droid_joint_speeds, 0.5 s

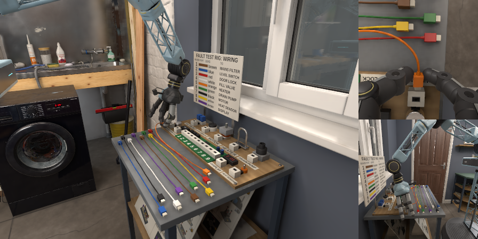R joints -9 67 14 78 -10 56 -68, 715 229 46, -33 -2 -94, -3 100 0, 12, tips 0 -19 175, 30 105 171, 0 17 178, -30 107 170. Torso joints 648. Base. Camera 354 -707 447, 40 84 -36, 90 -44 -2

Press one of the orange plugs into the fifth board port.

[-0.08, -0.23, -0.11, 0.39, -0.12, -0.63, 0.15, 1.00, 0.000, 0.000, 0.000, 0.000, 0.000, 0.000, 0.000, 0.000, 0.000, 0.000, 0.000, 0.000, 0.000, 0.000, 0.000, 0.000]
